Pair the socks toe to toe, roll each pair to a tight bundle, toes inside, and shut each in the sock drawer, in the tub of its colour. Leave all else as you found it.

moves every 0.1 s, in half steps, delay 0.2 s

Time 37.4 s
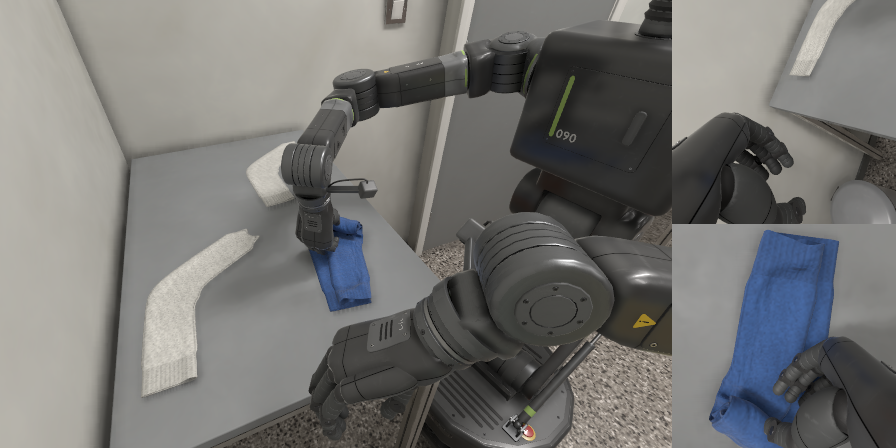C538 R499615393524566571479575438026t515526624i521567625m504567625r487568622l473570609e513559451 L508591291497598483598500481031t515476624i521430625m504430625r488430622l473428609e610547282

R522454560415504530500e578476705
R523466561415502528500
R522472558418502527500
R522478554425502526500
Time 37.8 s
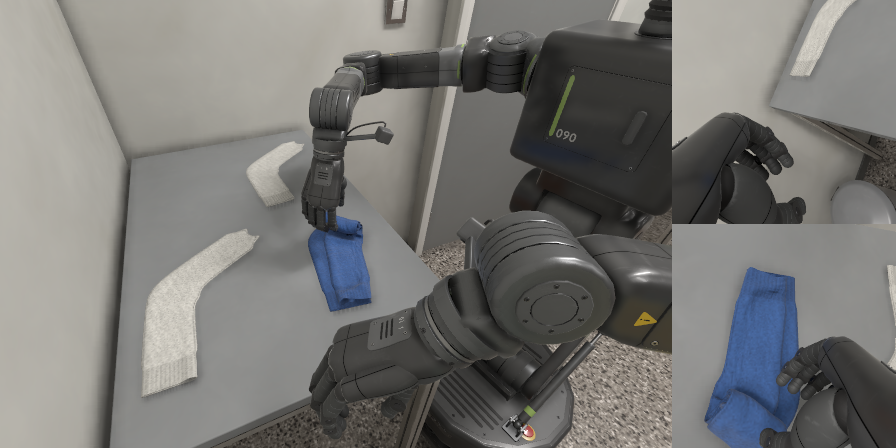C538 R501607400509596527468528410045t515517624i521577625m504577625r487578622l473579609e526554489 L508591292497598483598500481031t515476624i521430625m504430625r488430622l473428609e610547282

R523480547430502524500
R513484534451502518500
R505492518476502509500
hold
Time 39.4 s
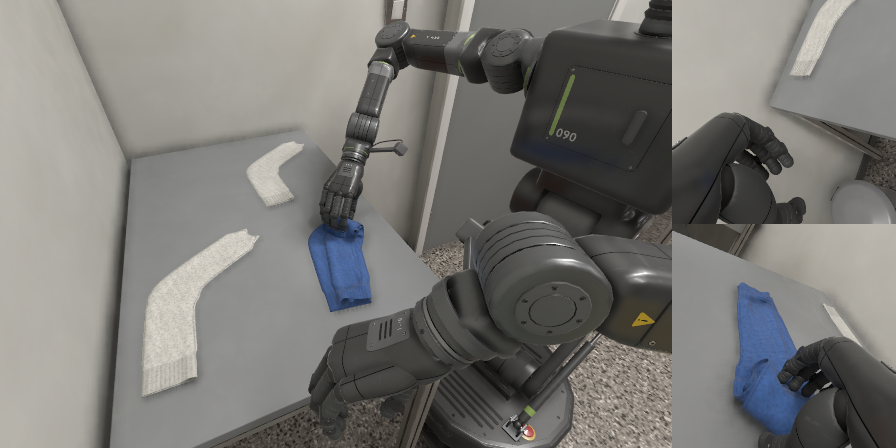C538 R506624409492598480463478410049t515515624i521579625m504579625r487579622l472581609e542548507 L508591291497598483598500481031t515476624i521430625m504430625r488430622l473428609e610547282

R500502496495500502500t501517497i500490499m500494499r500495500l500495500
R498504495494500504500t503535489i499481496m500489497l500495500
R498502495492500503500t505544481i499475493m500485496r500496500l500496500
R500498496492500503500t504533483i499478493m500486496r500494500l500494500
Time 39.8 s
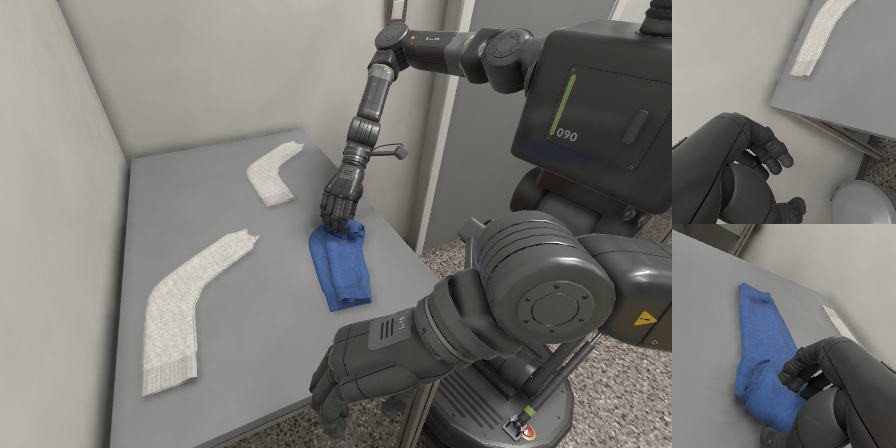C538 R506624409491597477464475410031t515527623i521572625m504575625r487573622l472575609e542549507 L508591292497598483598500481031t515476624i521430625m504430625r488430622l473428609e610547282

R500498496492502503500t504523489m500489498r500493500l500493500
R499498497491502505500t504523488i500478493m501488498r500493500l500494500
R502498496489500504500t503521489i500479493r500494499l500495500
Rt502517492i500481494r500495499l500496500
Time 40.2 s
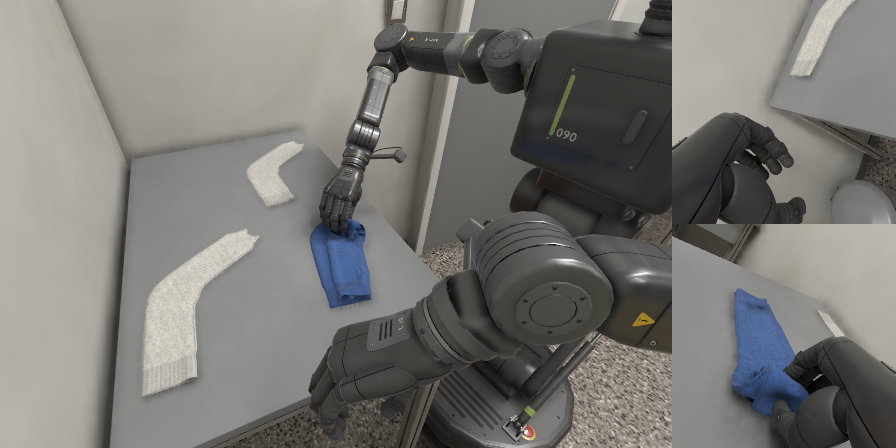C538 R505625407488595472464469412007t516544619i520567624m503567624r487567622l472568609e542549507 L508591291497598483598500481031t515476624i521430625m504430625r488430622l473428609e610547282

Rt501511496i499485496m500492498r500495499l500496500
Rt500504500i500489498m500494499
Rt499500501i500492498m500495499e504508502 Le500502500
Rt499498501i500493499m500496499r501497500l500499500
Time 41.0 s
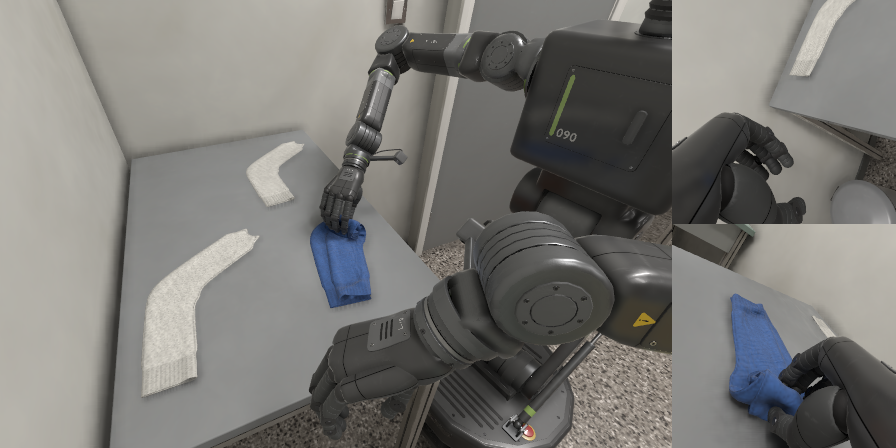C538 R505624407487594468464465413012t516536623i521564625m504563625r488560622l472561609e543550508 L508591291497598483598500481031t515476624i521430625m504430625r488430622l473428609e610548282

R502502496489500506500t499498501i500497500m500498500r500502500l501503500e519532511
R502502496483500508500t500510497i500494498m500497499r500498500l501499500
R503504499481500509500t502523492i500487496m501494498
R501504498476500509500t505535483i499480492m501490496r500496500l500497500
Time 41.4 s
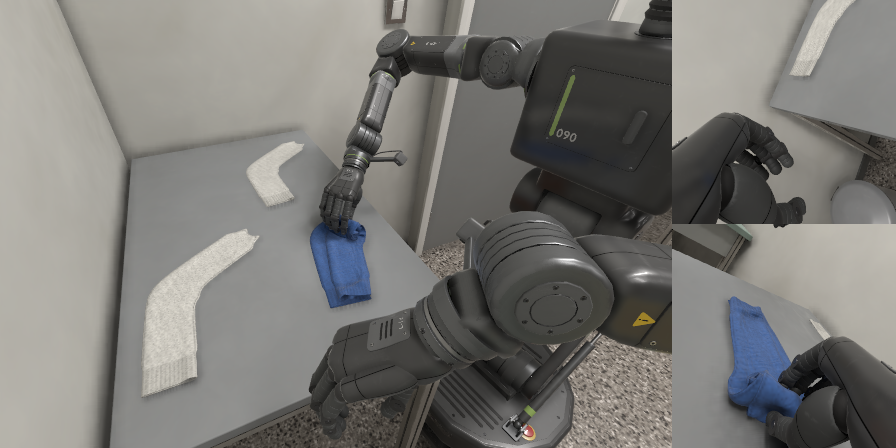C538 R505624406485592463466460415014t515534624i521563626m504563625r488561622l472562609e546555509 L508591292497598483598500481031t515476624i521430625m504430625r488430622l473428609e610548282

R501502498472500509500t506539477i499476489m501488494
R500502500478500510500i499475489m500487494l500499500
hold
Rr500497499l500499500
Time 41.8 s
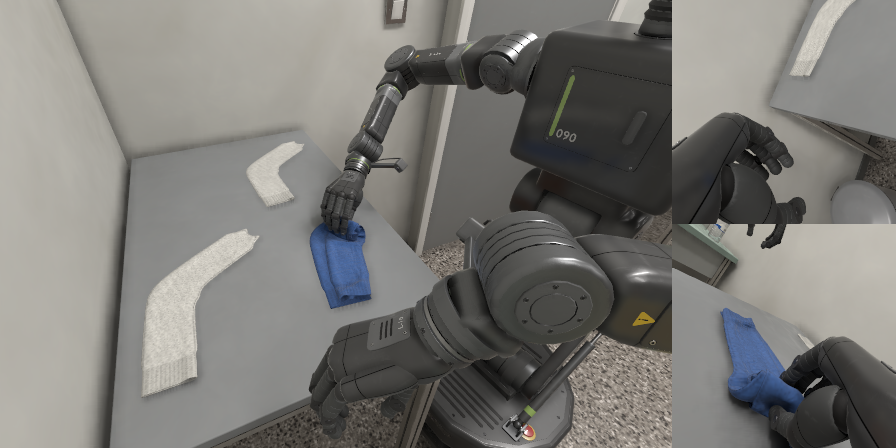C538 R505625405480583449468445423007t515540622i518563625m504562625r487559623l473559609e554567512 L508591292497598483598500481031t515476624i521430625m504430625r488430622l473428609e610548282

Rt506534480i503475490m501487495r500496499l500499500e494492499
R501498498t506532482i504476490m501488495l500499500
R501498498500502500500t506530484i505477491l500499500e491486500
Rt505528486i503478492m501489496e488486497
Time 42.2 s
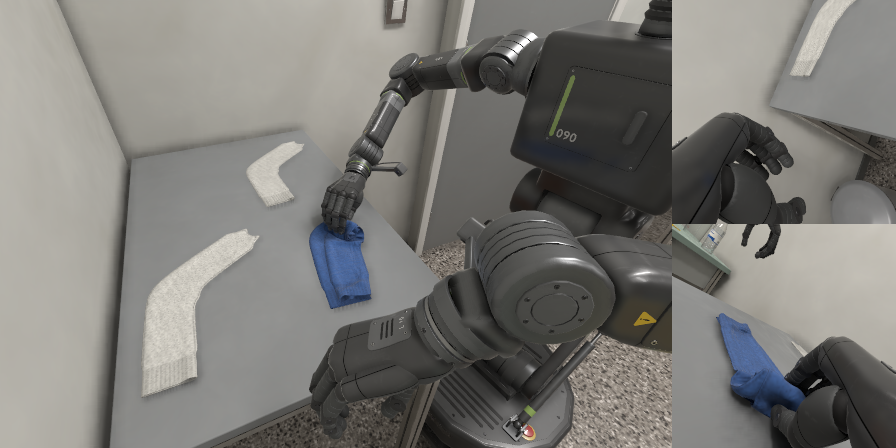C538 R505625405478582447470443424007t514541622i515563625m503562625r487559622l473558609e554567512 L508591291497598483598500481031t515476624i521430625m504430625r488430622l473428609e610548282

R503498499t503525488i497480493l500499500
Rt502523489i497481493m501490496r501496499e486484496
Rt502522491i499482494m501491497e484480497
Rt502520492i499483494e480476496
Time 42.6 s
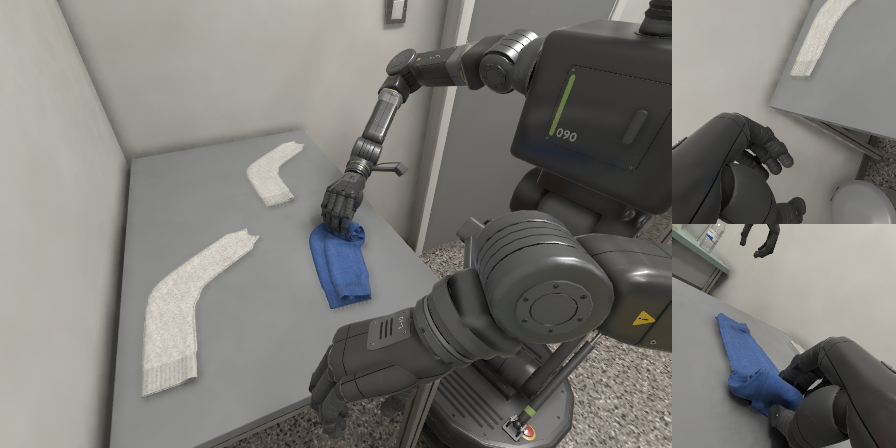C538 R505625405478582447469442424007t516540623i521563626m503562625r487558622l472557609e552564511 L508591292497598483598500481031t515476624i521430625m504430625r488430622l473428609e610547282

Rt502519492i500484495m501492497r500497499e481478494
Rt501517493i499485495l500499500e481476494
Rt501516494i499486495m501493497e482478492
Rt502524489i499481493m501490496
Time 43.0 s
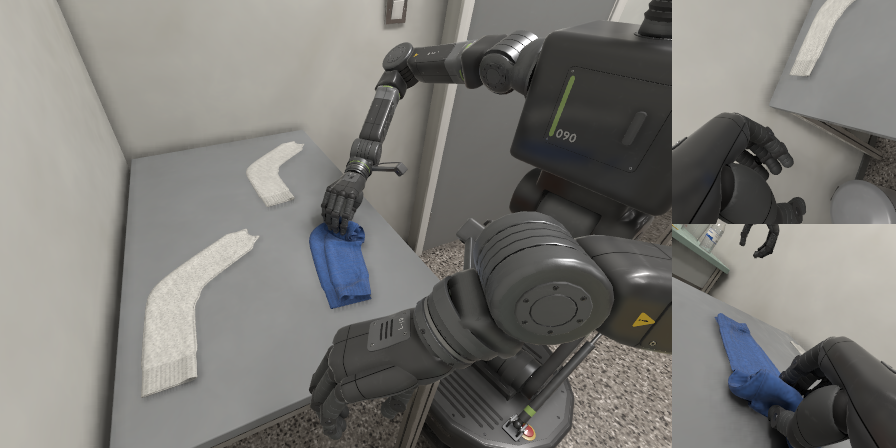C538 R505625405478582447469442424008t516539623i521563626m503562626r487557623l472557609e548559510 L508591291497598483598500481031t515476624i521430625m504430625r488430622l473428609e610548282

R502496496t505537479i499474489m501486494
R500490491508498497500t505539476i499472488m501485494
R497474481529494489500
R493462475547488482500t506539476e478492486
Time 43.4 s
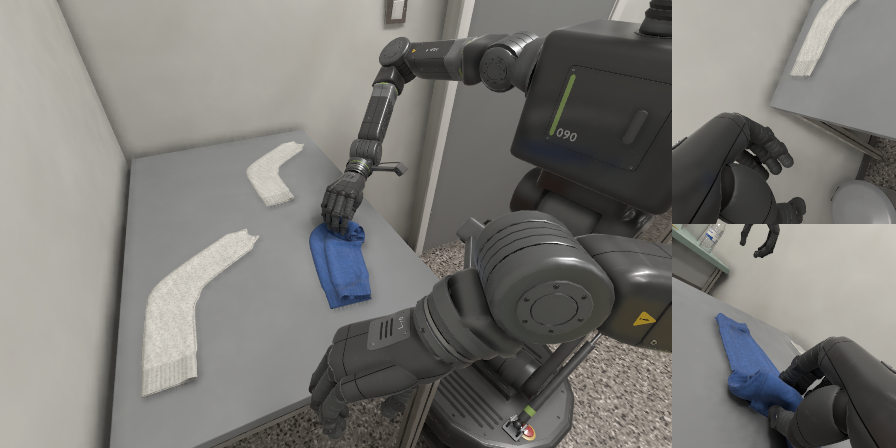C538 R505625405478582447469443424007t515540623i518563626m504561626r487557623l472556609e546557509 L508591291497598483598500481031t515476624i521430625m504430625r488430622l473428609e610547282

R495460472555486479500i502471487m501485493r500496499e468514473
R496466474556486481500l500499500
R499470473557488484500t506540475
R496476474559488485500
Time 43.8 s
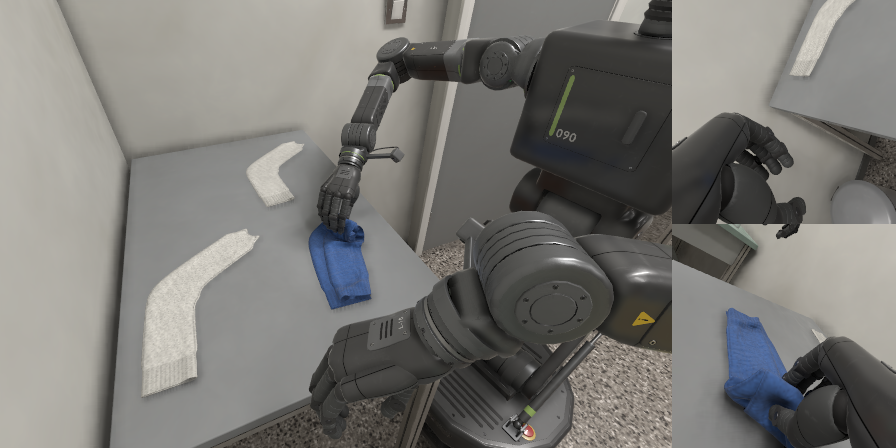C538 R504619402492596474471472408006t516540623i519562626m504560626r487556622l472556609e541561505 L508591291497598483598500481031t515476624i521430625m504430625r488430622l473428609e610547282

R495480472564486484500
R497486468568484484500
R498492464576482486500
R501500459586478488500m500486494e423498317 L503498499
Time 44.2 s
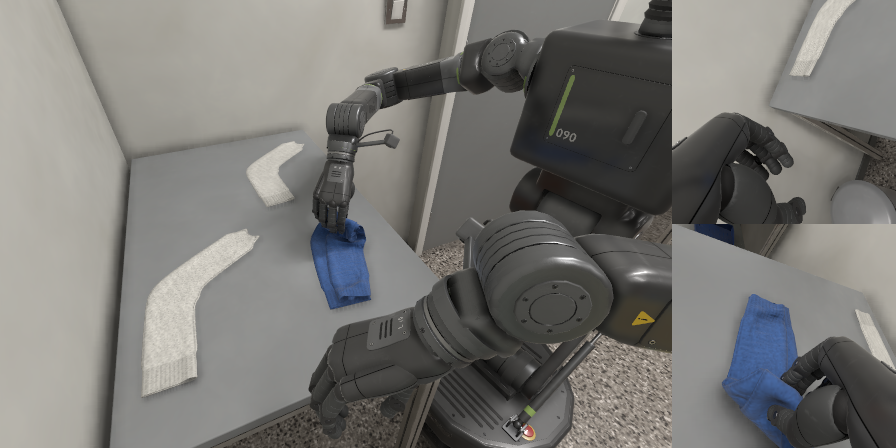C538 R503615398503599513479514403006t517539623i519562626m505560625r487555622l472555609e529575483 L508591292497598483598500481031t515476624i521430625m504430625r488430622l473428609e610547282

R500508456590476489500e433468315
R501516459579476495500e453448339
R499524467559478500500t504541474i500472487e474450377
R500530476532480501500r500499500e488468423
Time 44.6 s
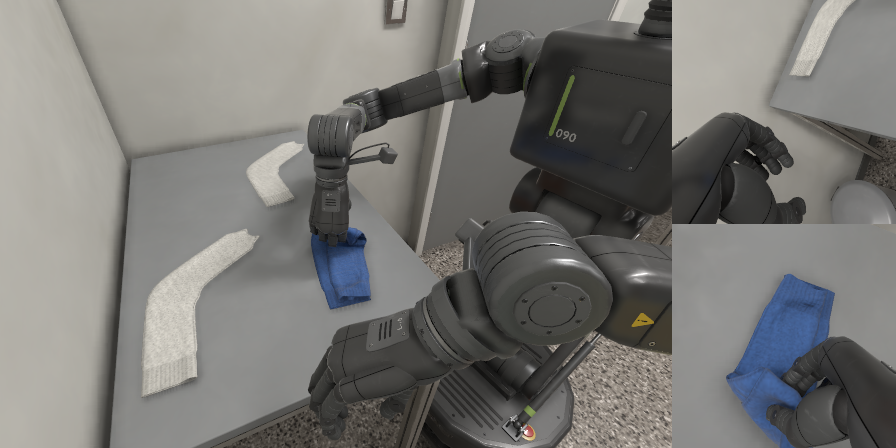C538 R502616391505576565495565424005t518539623i519561626m503558625r487554622l472555609e516571449 L508591291497598483598500481031t515476624i521430625m504430625r488430622l473428609e610547282

R500528485511484500500t503539476i500473488
Rt500527487i498481493m501492497r500502500l500502500
R501500498t497505498i499494498m501500500r500507500l500506500
R502494496t496493501i501501500m501504501r501509500
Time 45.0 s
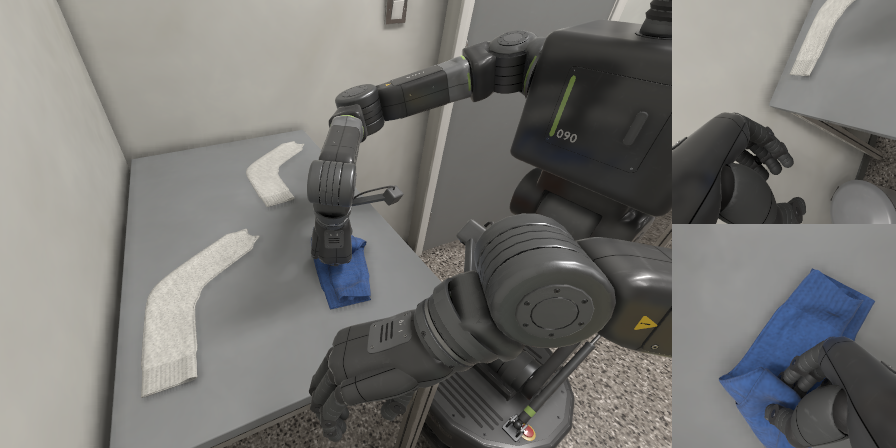C538 R502620387495561579504579439005t519539624i520561626m503557625r487553622l472555609e515567439 L508591291497598483598500481031t515476624i521430625m504430625r488430622l473428609e610547282

R503492488i501500499r501506500l500507500
R504490480t496491500i501503499m500506499r500506500l500508500
R504488471t497495499i501501499m500503499r500502500l500505500
R504488467t497494499i501505500m500505499r500504500l500505500
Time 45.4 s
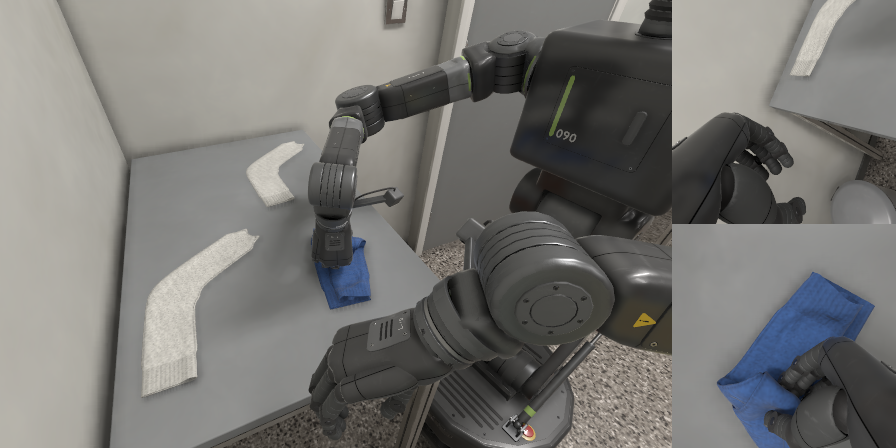C538 R502620385495561579504579439015t516532625i521562625m504562626r488562622l472562609e515567437 L508591291497598483598500481031t515476624i521430625m504430625r488430622l473428609e610547282

R504486462t500498500i500503500m500502500
R504482462t501500500
R503472473488500501500t501497500i499505500m500505500r500506500l500506500e496480494
R502454501459500499500t501491500i500510500m500510500r500511500l500511500e486478570
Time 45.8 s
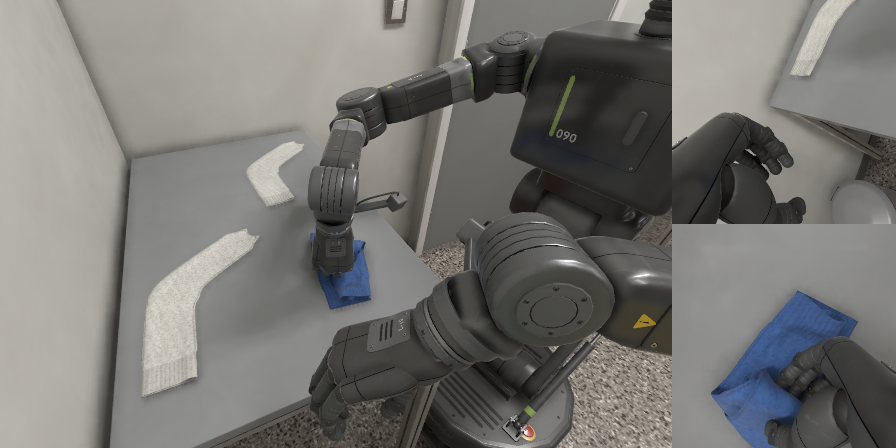C538 R502618379495562579504579439026t514526624i522567625m504566625r488566622l472568609e515566430 L508591291497598483598500481031t515476624i521430625m504430625r488430622l473428609e610547282

R499440532431502498500m500510500
R498442554412504496500i500506500
R498454565408506496500t500497500
R497464566406504496500
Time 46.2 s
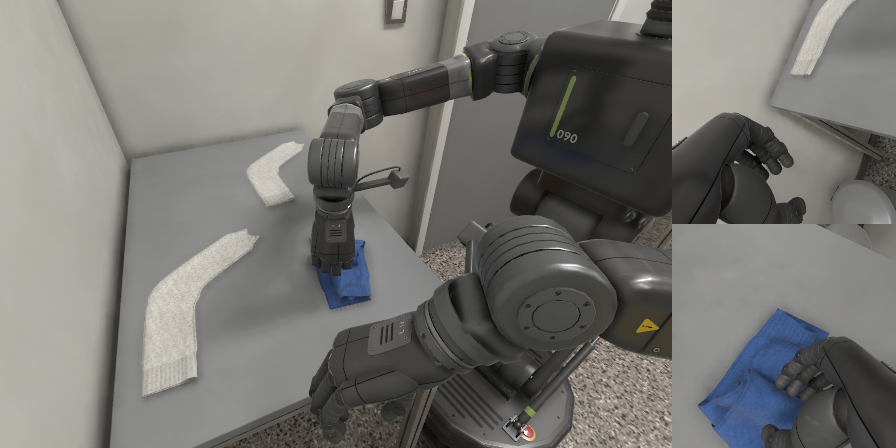C538 R502610378496583556504556417042t515518624i521576625m504576625r488577622l472579609e514564452 L508591291497598483598500481031t515476624i521430625m504430625r488430622l473428609e610547282

R498472565408504496500
R499476563414504497500
R498480554426504498500
R496486533454504499500
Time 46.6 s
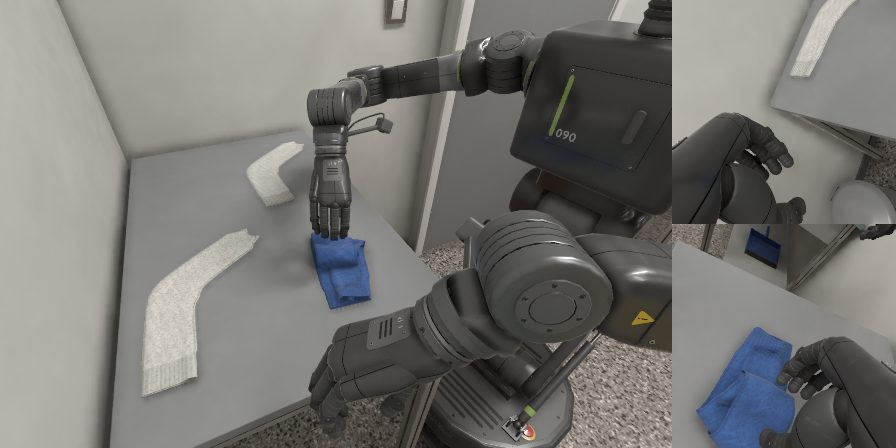C538 R502604388500600497503497400046t515516624i521577625m504577625r488577622l472579609e528563490 L508591292497598483598500481031t515476624i521430625m504430625r488430622l473428609e610547282

hold
hold
hold
hold
